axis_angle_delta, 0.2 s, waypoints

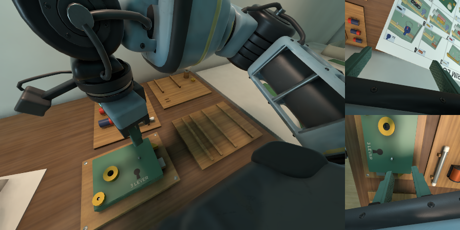R 398 -20 115, -1 1 -100, 96 28 0, 34. L 397 300 317, 42 0 -91, 0 100 0, 110. Base. Head -27 48. Camera 229 -36 337, 60 -31 -74, -45 -89 0

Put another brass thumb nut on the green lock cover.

right position: 3.3 -4.4 0.0; rotation: -0.06 -0.11 0.99 4.0
left position: 0.0 0.0 0.1; rotation: 0.13 0.99 -0.01 0.6
base: 0.0 0.0 0.0
head: 0.1 -0.1
